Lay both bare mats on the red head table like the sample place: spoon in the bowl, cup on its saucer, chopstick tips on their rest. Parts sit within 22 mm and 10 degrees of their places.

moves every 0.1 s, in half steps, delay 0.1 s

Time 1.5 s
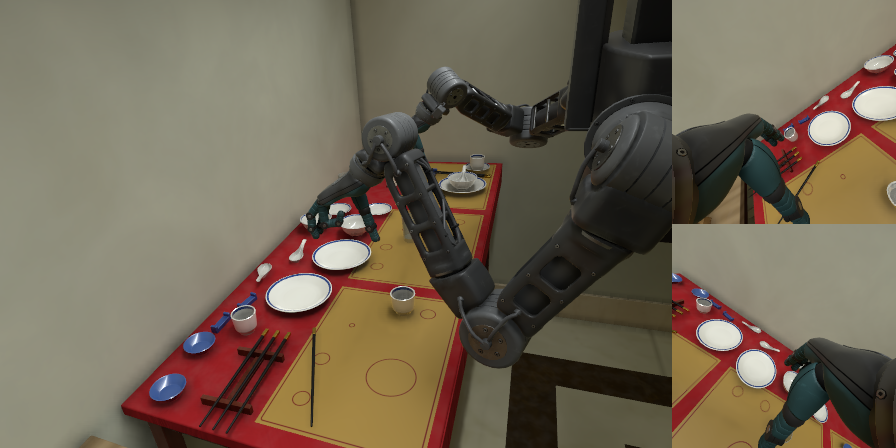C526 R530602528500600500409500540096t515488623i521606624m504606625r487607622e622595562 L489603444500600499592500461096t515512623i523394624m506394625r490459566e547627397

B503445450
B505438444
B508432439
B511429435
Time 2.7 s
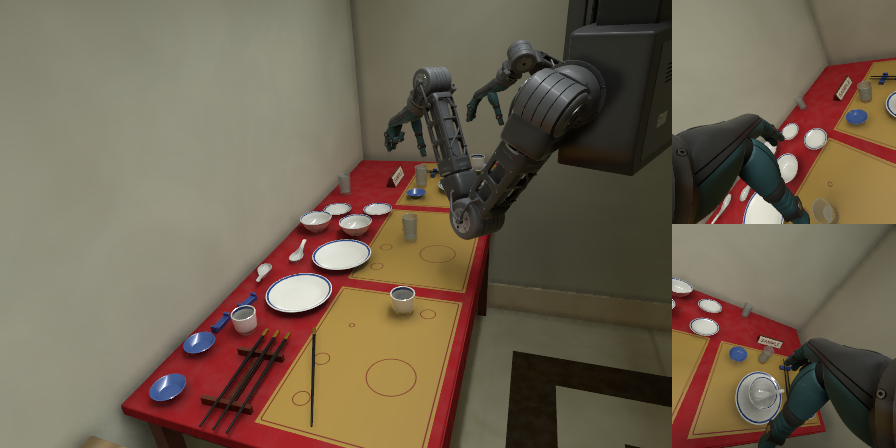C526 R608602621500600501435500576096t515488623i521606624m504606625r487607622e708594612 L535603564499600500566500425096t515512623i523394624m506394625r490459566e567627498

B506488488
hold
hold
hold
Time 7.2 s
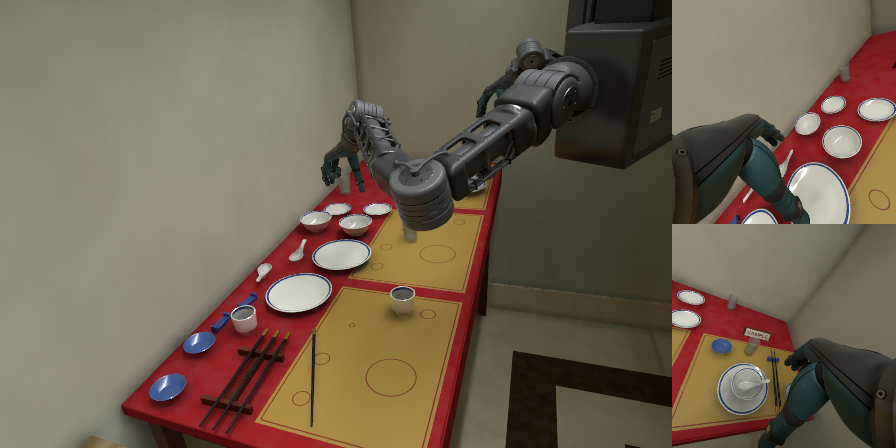C526 R619603631500600501439500580096t515488623i521606624m504606625r487607622e715595615 L489615539500600500572500431096t515512623i523394624m506394625r490459566e524583434

R500550500e502546499 L502552499e502548499
R500558500e505550496 L500558500e502550499
R500552500e503548497 L500552500e502548499
R500544500e500544500 L500544500e500544500
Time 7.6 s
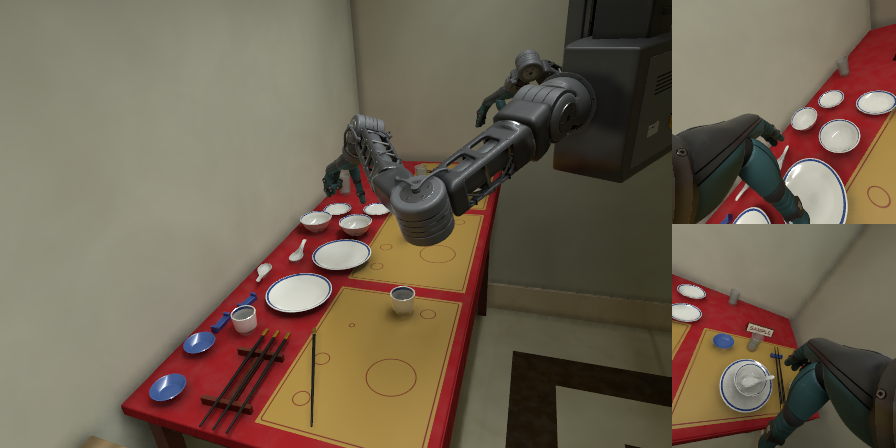C526 R619612630500600500439500580096t515488623i521606624m504606625r487607622e716603615 L489625539500600500572500431096t515512623i523394624m506394625r490459566e525592434

R500540500e498544501 L500542500e500544500
R500542500e500544500 L500542500e500544500
R500542500e500542500 L500542500e500542500
R500540500e501540502 L500538500e500540500
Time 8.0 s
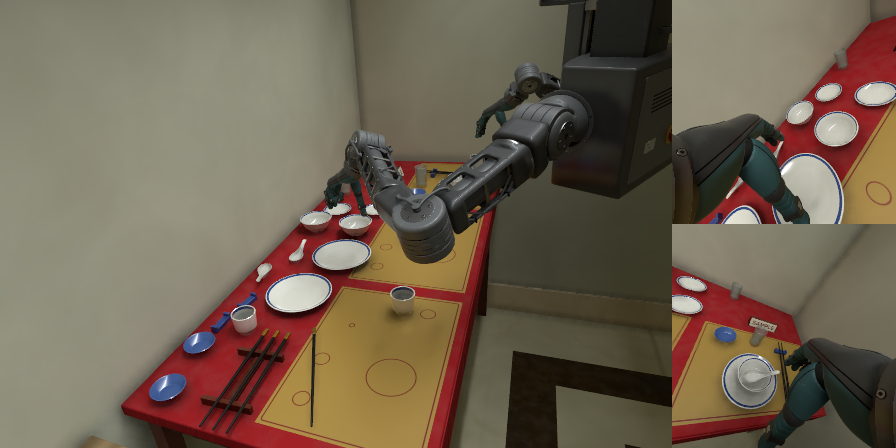C526 R619621630500600500439500580096t515488623i521606624m504606625r487607622e716612615 L489633539500600500572500431096t515512623i523394624m506394625r490459566e525601434

R500530500e495540504 L500530500e498538501
R500516500e495526504 L500516500e498524501
hold
hold
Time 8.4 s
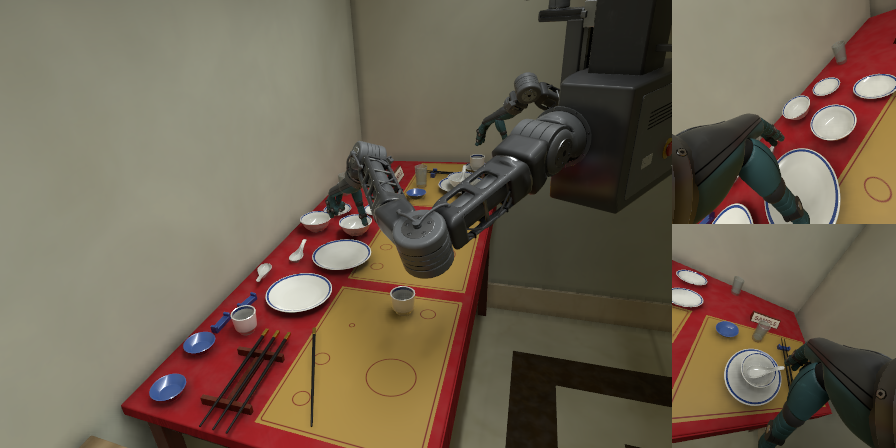C526 R619627630500600500439500580096t515488623i521606624m504606625r487607622e715620615 L489640539500600500572500431096t515512623i523394624m506394625r490459566e524608434

hold
hold
hold
L485498490502498499500t500490501i501514501m500511500
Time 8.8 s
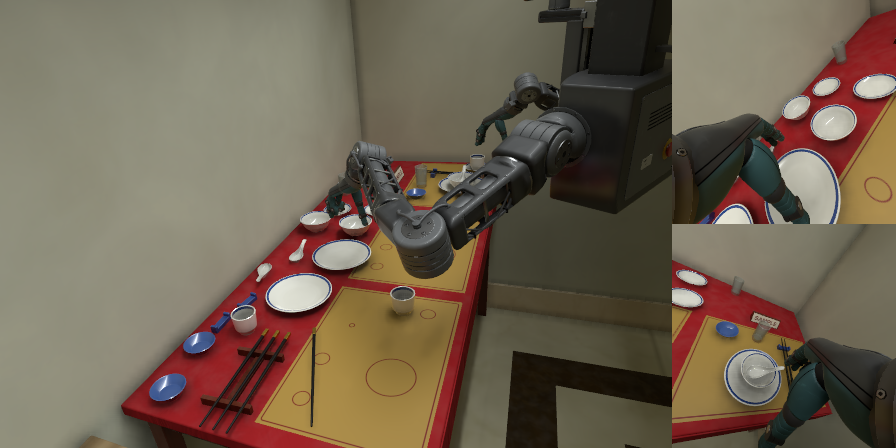C526 R619627630500600501439500580096t515488623i521606624m504606625r487607622e715619615 L489640539500600500572500431096t515512623i523394624m506394625r490459566e524608434

L469496478502496499500t500488501i500515501m500512500
L442492458500494500500t500487501i500513500m500512500
L423490443500492500500t500488500i500511500m500512500
L408488433500490500500t500487500i500512500m500512500
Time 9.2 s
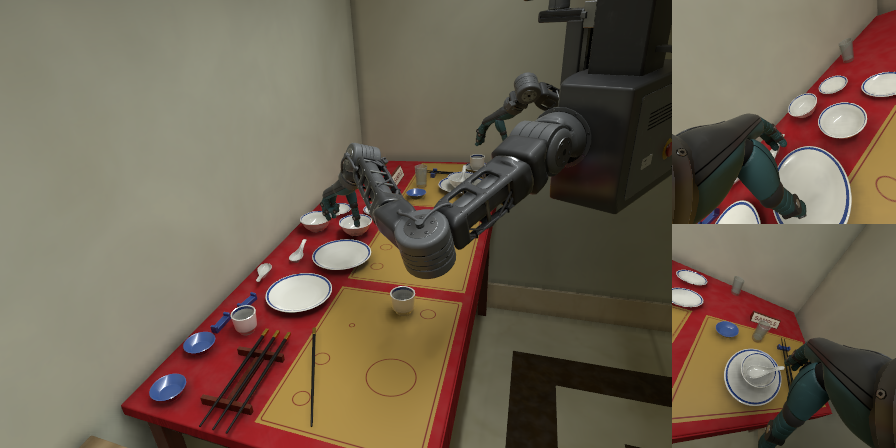C526 R619627630500600500439500580096t515488623i521606624m504606625r487607622e715619615 L484639535500600500574500432078t515501624i523409625m506405625r490459566e525606431

L403492430500490500500t500488500i500512500m500512500
L401494431500490500500t500489500i500512500m500512500
L404498432500490500500t500489500i500510500m500512500
L404502432498490501500t500490500i500505500m500510500
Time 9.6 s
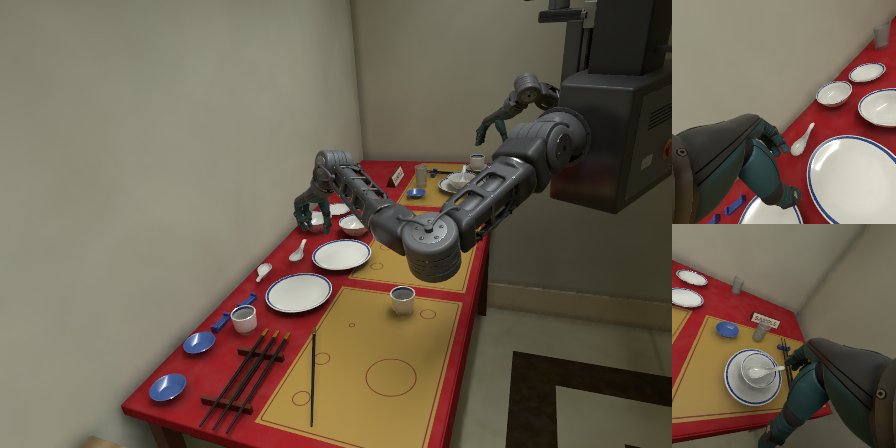C526 R619627630500600500439500580096t515488623i521606624m504606625r487607622e715619615 L464637522500600501578500437050t515486624i524424625m506420625r490459566e527607428

L406508433498490501500t500496500i500504500m500505500
L407520435500490500500t500497500i500502500m500503500
L412534438500490500500
L414548439501490502500t501489498i500506499m500506498r500500498
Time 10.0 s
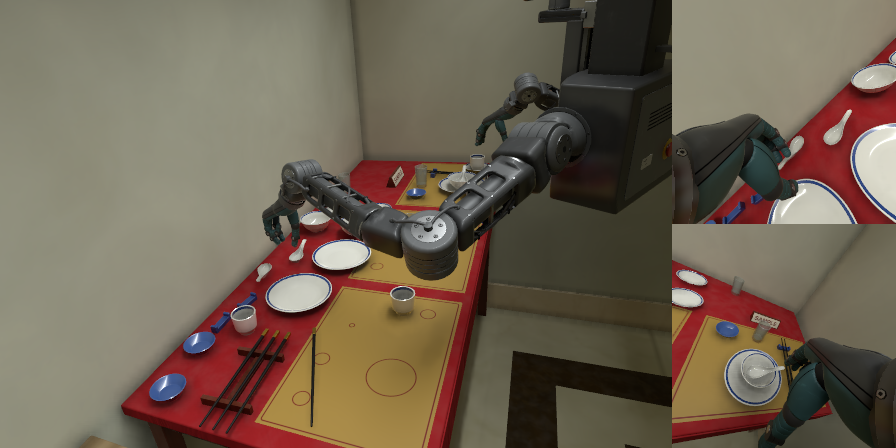C526 R619627630500600500439500580096t515488623i521606624m504606625r487607622e715619615 L445638508501600500582500443033t515478625i524430625m506430625r490459566e526606429

L419554442501492502500t500496499i500502499m500502499r500501500
L427558448501492502500t500501500i500499500m500499500
L438554459498494501500t499504501r500500501
L456542471498494501500
